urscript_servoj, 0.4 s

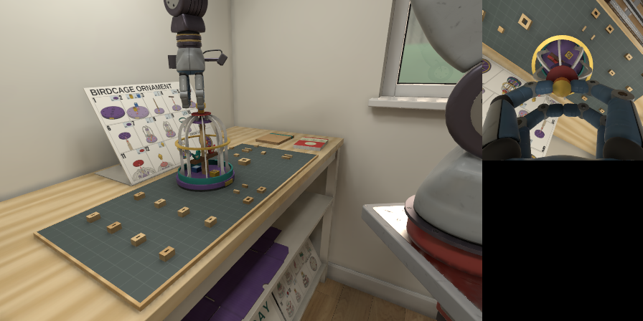R joints 42 28 91 0 60 -136, 727 -391 1007, 0 0 -100, -6 100 0, 20, tips 19 -18 130, 18 17 130, -18 7 125, -18 -6 125. Torso joints 378. Base. Camera 641 311 1105, -4 -94 -33, -100 5 -2
servoj([0.7338, 0.4973, 1.5963, -0.0011, 1.0452, -2.3667])
rq_move(215)
set_thumb([0.019, -0.018, 0.130])
set_index([0.018, 0.017, 0.130])
set_middle([-0.018, 0.007, 0.125])
set_ring([-0.018, -0.006, 0.125])
set_torso([0.378])
set_base([0.000, 0.000, 0.0000])

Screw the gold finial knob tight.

servoj([0.7537, 0.5085, 1.5752, -0.0028, 1.0557, -1.5769])
rq_move(245)
set_thumb([0.019, -0.013, 0.129])
set_index([0.018, 0.008, 0.127])
set_middle([-0.018, 0.009, 0.128])
set_ring([-0.018, -0.008, 0.128])
